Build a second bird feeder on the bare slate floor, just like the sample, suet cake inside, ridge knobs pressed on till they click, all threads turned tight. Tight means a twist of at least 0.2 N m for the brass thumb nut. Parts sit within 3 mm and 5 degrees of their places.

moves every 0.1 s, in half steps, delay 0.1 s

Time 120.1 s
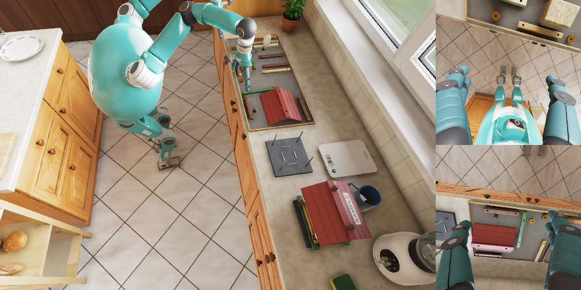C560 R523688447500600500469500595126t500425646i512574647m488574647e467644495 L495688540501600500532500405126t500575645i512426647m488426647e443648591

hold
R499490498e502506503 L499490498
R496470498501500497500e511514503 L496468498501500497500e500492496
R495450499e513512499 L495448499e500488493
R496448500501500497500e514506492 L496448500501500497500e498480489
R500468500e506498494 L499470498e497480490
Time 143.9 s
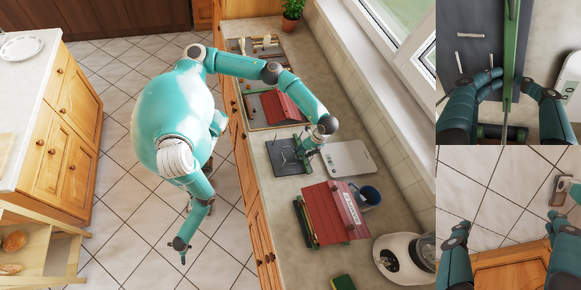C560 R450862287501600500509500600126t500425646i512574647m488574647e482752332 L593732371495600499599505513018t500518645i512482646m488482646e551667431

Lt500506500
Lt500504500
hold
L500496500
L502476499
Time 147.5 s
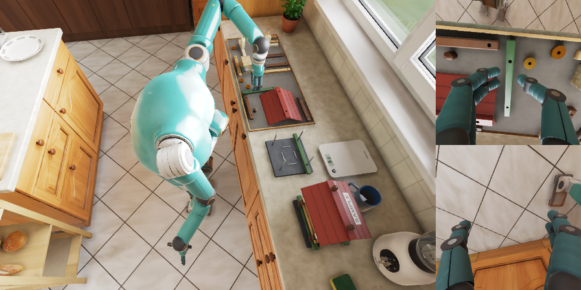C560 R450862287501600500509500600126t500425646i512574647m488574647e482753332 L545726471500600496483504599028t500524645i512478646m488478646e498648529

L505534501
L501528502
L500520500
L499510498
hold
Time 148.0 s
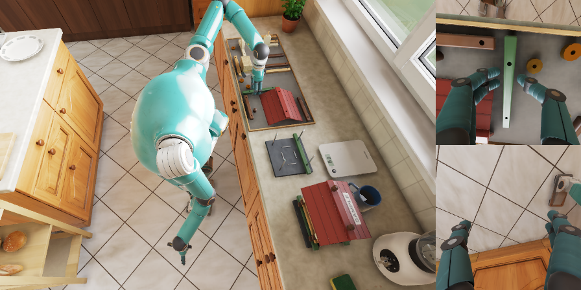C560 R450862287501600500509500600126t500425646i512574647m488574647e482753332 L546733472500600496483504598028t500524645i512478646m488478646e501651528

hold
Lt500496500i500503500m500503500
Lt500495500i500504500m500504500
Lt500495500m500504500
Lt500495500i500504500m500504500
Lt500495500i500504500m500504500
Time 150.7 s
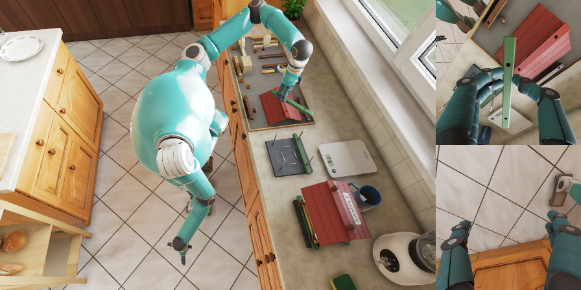C560 R450862287500600500509500600126t500425646i512574647m488574647e482753332 L571696423497600497571504571012t500514644i512485646m488485646e540641492

L484510373499562498500
L489520382499558498500e531510394
L496526394498550501500e523514401
L500524417498536501500t500478489i500519492m500519492
L501522442499520498500
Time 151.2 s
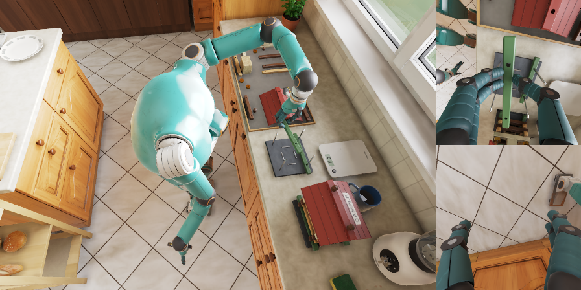C560 R450862287501600500509500600126t500425646i512574647m488574647e482752332 L567699390496600499597504523012t500514644i512485646m488485646e550643462

L502506471498508497500
L499502491
hold
hold
L488502500500502504500
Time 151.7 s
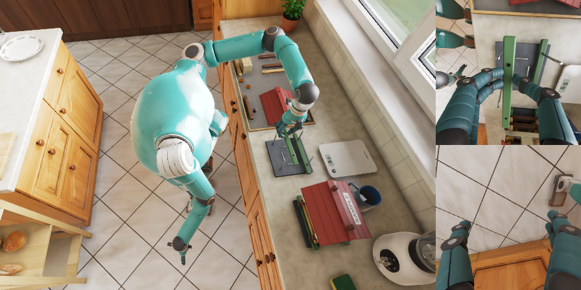C560 R450862287501600500509500600126t500425646i512574647m488574647e482752332 L567702382496600499599504514012t500514644i512485646m488485646e551646454

L476506498500502507500
L473506497500500507500
L480504498500500507500
L489504497
L496506498
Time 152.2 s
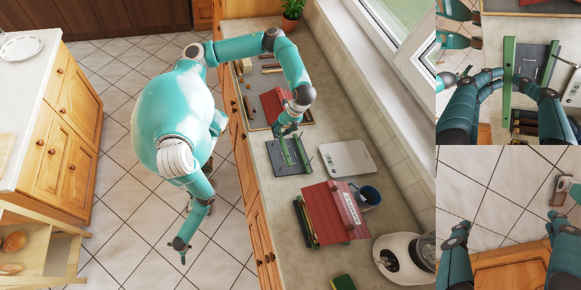C560 R450862287501600500509500600126t500425646i512574647m488574647e482752332 L562703381491600499599509513012t500514644i512485646m488485646e551647455

L500506500
L500508500
L500510500
L500510500
L500506500
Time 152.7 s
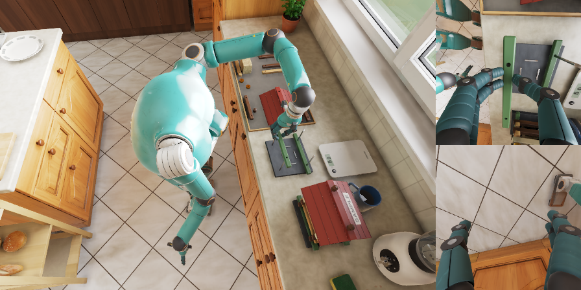C560 R450862287501600500509500600126t500425646i512574647m488574647e482752332 L562705381490600499599510513012t500514644i512485646m488485646e552648455

hold
hold
L500524500
L500548500
L498564501
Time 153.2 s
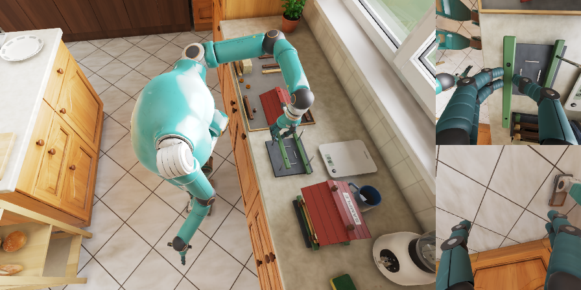C560 R450862287501600500509500600126t500425646i512574647m488574647e482752332 L562709381490600499599510513012t500514644i512485646m488485646e552649455

L498566501
L500568500
L500566500
L500554500
L500540500
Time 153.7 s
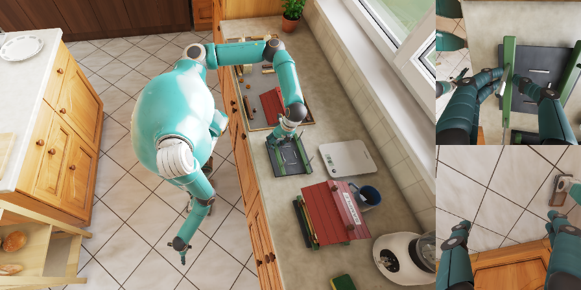C560 R450862287501600500509500600126t500425646i512574647m488574647e482752332 L562727381490600499599510513012t500514644i512485646m488485646e554658454

L500522500t500478490i500519491m500520491
hold
hold
Lt500483492i500514494m500515493
Lt500494497i500505498m500505498
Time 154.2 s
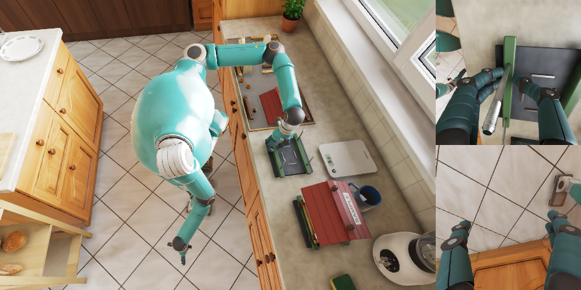C560 R450862287501600500509500600126t500425646i512574647m488574647e482752332 L562731381490600499599510513012t500515645i512485646m488486646e554661454

Lt500501500i500499500m500499500
Lt500502500i500498500m500498500
Lt500502500i500497500m500497500
Lt500503500i500496500m500496500
Lt500506500i500494500m500495500
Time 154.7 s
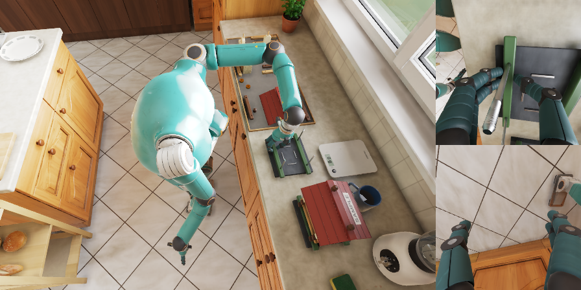C560 R450862287501600500509500600126t500425646i512574647m488574647e482752332 L562731381490600499599510513018t500518645i512482646m488483646e554661454

Li500496500
hold
hold
L500496500m500499500
L500476500
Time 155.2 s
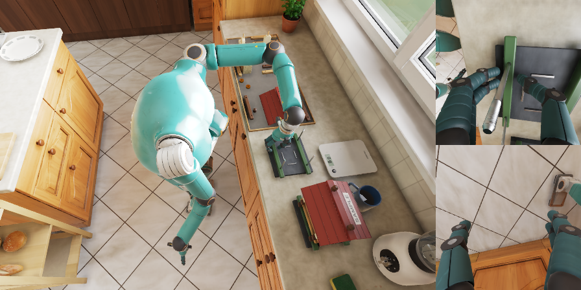C560 R450862287501600500509500600126t500425646i512574647m488574647e482752332 L562731381490600499599510513028t500523645i512478646m488478646e554661454

L500448500
L500420500
L500402504
L508392521500494500500
L515394542500486500500
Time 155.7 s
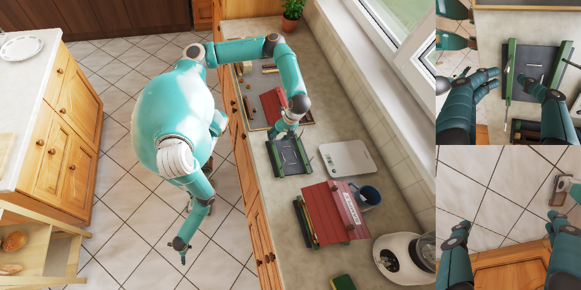C560 R450862287501600500509500600126t500425646i512574647m488574647e482752332 L562712382491600499599509513028t500523645i512478646m488478646e553653455

L525416574500478500500
L531440597502470499500
L535458612502466499500
L535468616500468500500
L532478618501468502500e464490588
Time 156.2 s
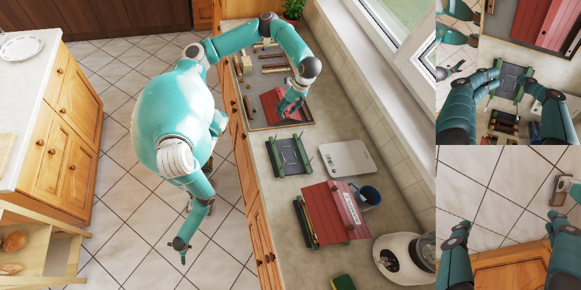C560 R450862287501600500509500600126t500425646i512574647m488574647e482753332 L570693405492600497592508537028t500523645i512478646m488478646e548643474

L527484621503466501500e459492584
L523492623502466499500e453494583
L519502623502466499500e451504582
L514504624502468499500e449510576
L513504625502468499500e447508568
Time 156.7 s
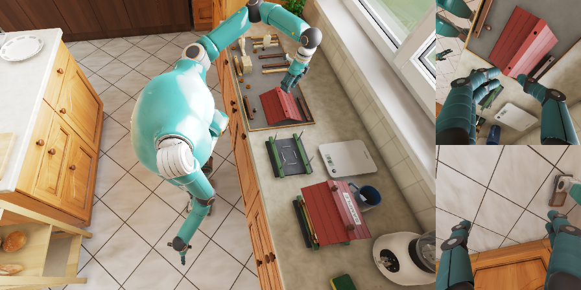C560 R450862287500600500509500600126t500425646i512574647m488574647e482752332 L577691438494600495576508564028t500523645i512478646m488478646e536642498

L510508624502466499500e442506564
L504514625502466499500e440510560
L497520625503466501500e439508554
L490522622502466499500
L485528620502468499500
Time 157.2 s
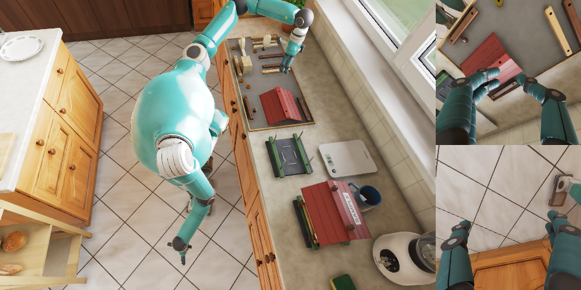C560 R450862287501600500509500600126t500425646i512574647m488574647e482752332 L578694472496600494552507585028t500523645i512478646m488478646e521644515

L482530620502468499500
L486534619502466499500
L490540617503466501500
L496546616503466501500
L502552615502466499500
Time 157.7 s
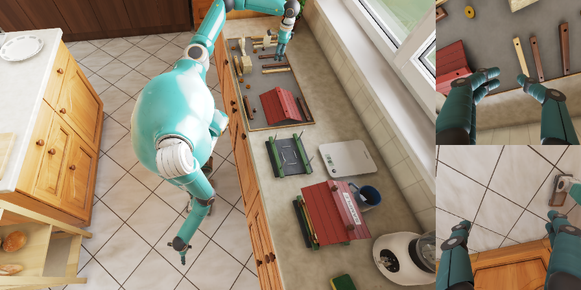C560 R450862287501600500509500600126t500425646i512574647m488574647e482752332 L575704505498600494523506597028t500523645i512478646m488478646e505647526

L506556613502468499500
L508558609502468499500
L509554599502470499500
L508548588503474501500
L505538569504482500500
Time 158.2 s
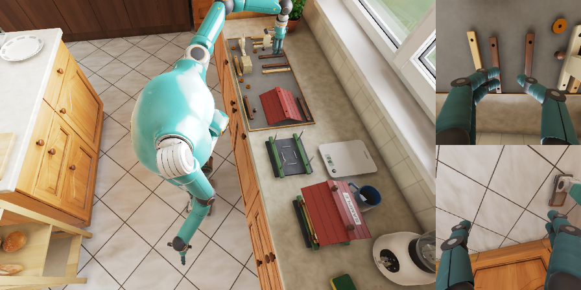C560 R450862287501600500509500600126t500425646i512574647m488574647e482752332 L578718534500600494494506600028t500523645i512478646m488478646e504652528

L505526548503490498500
L503514526502494499500e510502497
L501504509500498500500e505496497
hold
hold
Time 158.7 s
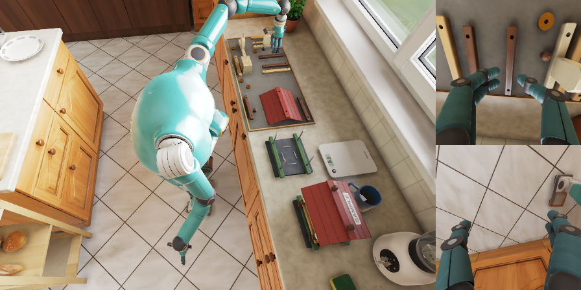C560 R450862287501600500509500600126t500425646i512574647m488574647e482752332 L579723543500600495487505599028t500523645i512478646m488478646e507654527

L497520499
L495536499
L495542499
L498536501502502499500
L498528501
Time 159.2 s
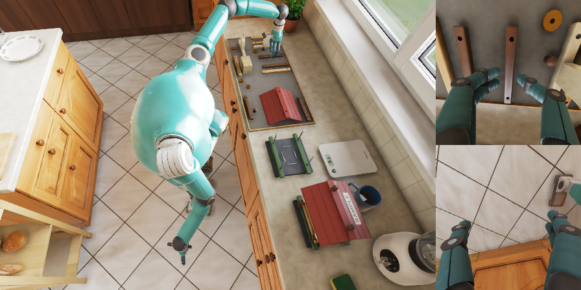C560 R450862287501600500509500600126t500425646i512574647m488574647e482752332 L578730543500600495487505599028t500523645i512478646m488478646e507656527

L500520500
L500510500
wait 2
L500500500
Lt500496500i500503500m500504500
Lt500495500
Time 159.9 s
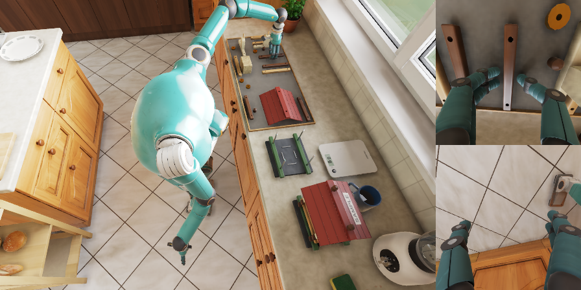C560 R450862287501600500509500600126t500425646i512574647m488574647e482752332 L578734543501600496487504599028t500523645i512478646m488478646e507657527

Li500504500m500504500
Lt500495500i500504500m500504500
Lt500495500m500504500
Lt500495500i500504500m500504500
Lt500501500m500505500
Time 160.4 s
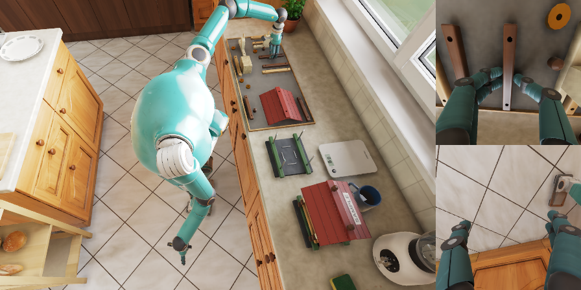C560 R450862287501600500509500600126t500425646i512574647m488574647e482752332 L578734543501600496487504599016t500517645i512483646m488483646e507657527

Lt500496498i500502499m500503499
Lt500486494i500508497m500510496
Lt500476489i500515494m500515493
L500498500t500475487i500517493m500518492
L500482496i500518493m500519492
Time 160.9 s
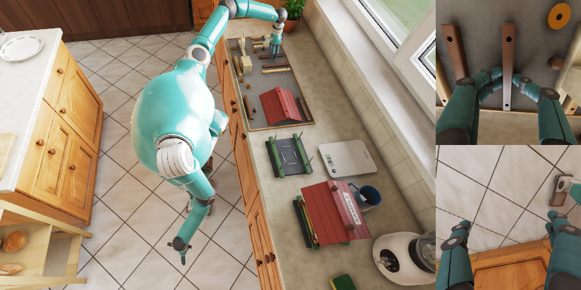C560 R450862287501600500509500600126t500425646i512574647m488574647e482752332 L578734543501600496487504599012t500514645i512484646m488485646e507657527

L499464487500504500500t500477488
L501456458500520500500i500519492
L502460427498538501500
L500468405498556501500
L499478392500566500500
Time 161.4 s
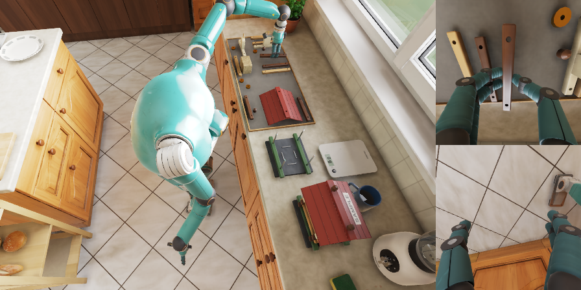C560 R450862287501600500509500600126t500425646i512574647m488574647e482752332 L578725532500600496507504600012t500514645i512484646m488485646e505654528

L500480389500570500500
L502480388498570501500
L504482389498570501500e527490487
L506482388498570501500
L509480388498570501500
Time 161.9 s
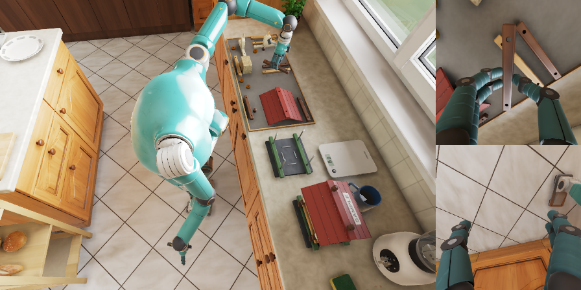C560 R450862287500600500509500600126t500425646i512574647m488574647e482752332 L578720501497600497567504574012t500514645i512484646m488485646e508651526

L509482388498570501500
L507482389498570501500
L507482389500570500500
L504482389500570500500e555496459
L503482387497570499500e557492451
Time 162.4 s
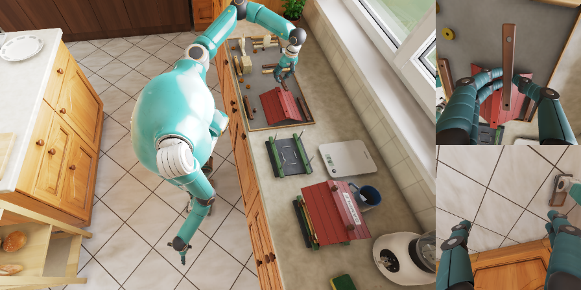C560 R450862287501600500509500600126t500425646i512574647m488574647e482752332 L579714471496600500599504517012t500514645i512484646m488485646e521651518

L502482388498570501500
L500482389498568501500
L498482390497568499500
L497482388499570498500
L497482388500570500500
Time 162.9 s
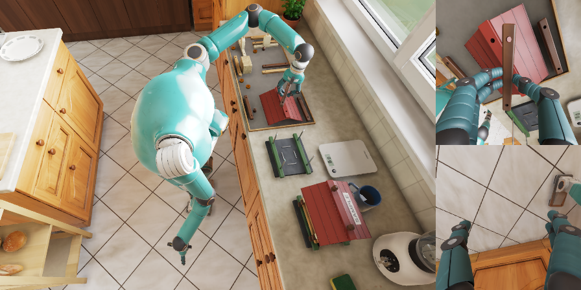C560 R450862287500600500509500600126t500425646i512574647m488574647e482752332 L579709441496600502588504453012t500514645i512484646m488485646e536650502

L495482389500570500500e547492417
L493482388497570499500
L491480389497568499500
L492482396500566500500
L493484405500560500500
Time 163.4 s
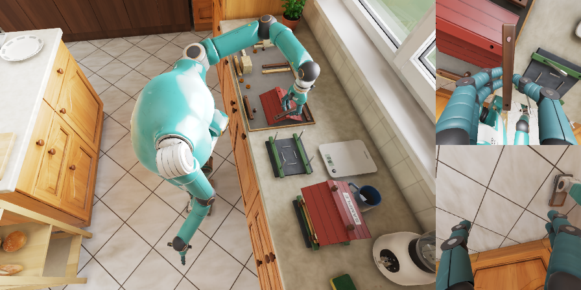C560 R450862287501600500509500600126t500425646i512574647m488574647e482752332 L576704410498600504541504409012t500514645i512484646m488485646e548649479

L494488422499542498500
L495490445497524499500
L497496471
L499498491500504500500
hold
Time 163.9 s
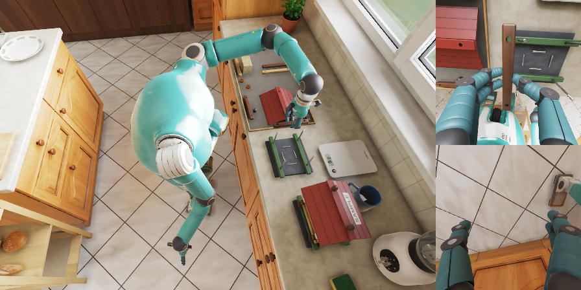C560 R450862287501600500509500600126t500425646i512574647m488574647e482752332 L575702395499600504514504401012t500514645i512484646m488485646e551649463

hold
L501506486502500499500
L502510471
L501510469504502500500
L503506477
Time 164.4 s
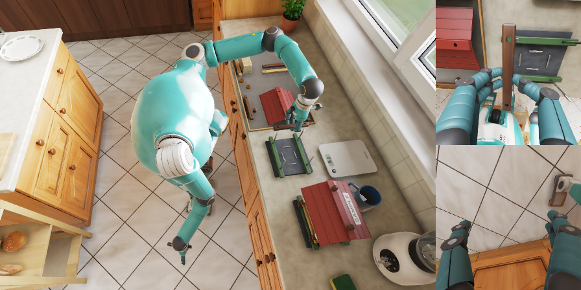C560 R450862287501600500509500600126t500425646i512574647m488574647e482752332 L575703391499600506513506401012t500514645i512484646m488485646e552649460

L502506487t500478489m500520491
L501506497
L500506500
L500508500
L500510500
